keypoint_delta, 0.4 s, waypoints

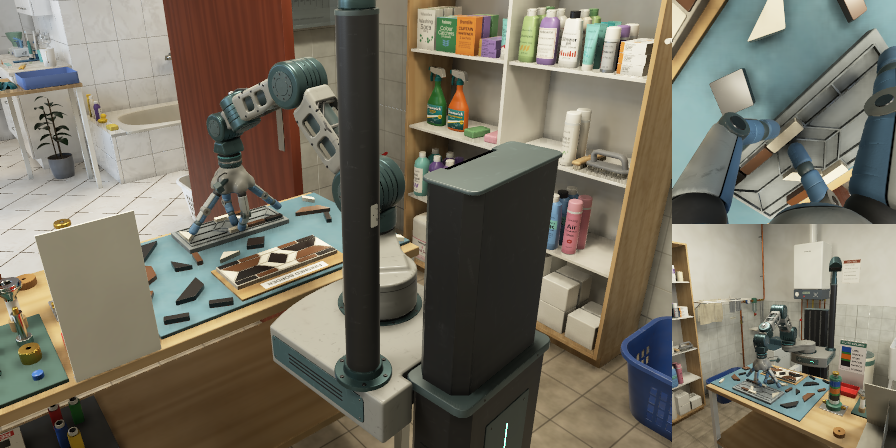R -280 611 1357, 0 100 0, -59 0 81, 20, tips 0 -20 158, 122 0 140, 0 20 157, -122 0 140. Base. Camera 1510, -1 42 91, 100 3 0

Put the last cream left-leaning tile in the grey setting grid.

R529478495503500496498500503t500500500i501500499m500501500r500500500 B500500500
